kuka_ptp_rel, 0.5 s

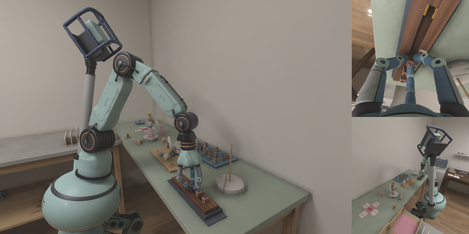R joints 52 14 114 7 39 -44, 255 -365 46, 0 -13 -99, 98 -20 2, 16, tips 0 -14 146, 14 8 146, -14 9 147. Torso joints 135. Base. Camera -83 -887 458, 46 86 -22, 88 -47 -2

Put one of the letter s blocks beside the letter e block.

GRIP(23.8)
SET_thumb({thumb_x 0.0, thumb_y -6.5, thumb_z 1.1})
SET_index({index_x 6.6, index_y 2.9, index_z 1.5})
SET_middle({middle_x -5.6, middle_y 3.0, middle_z 1.1})
